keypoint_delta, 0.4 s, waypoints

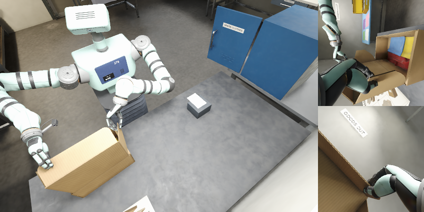R -442 556 179, 37 73 -57, 41 -68 -61, 0, tips 13 32 105, 18 44 106, 6 45 105. L -240 638 371, 24 77 -58, 91 2 40, 0, tips 13 -33 103, 17 -43 104, 3 -45 104. Base. Camera 925, -6 79 61, 100 7 0

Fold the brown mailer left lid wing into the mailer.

R500504497496506507503496497t500494499i500508499m501507500 L499500499501499501501499501t503476488i499516491m501508495 B500500500
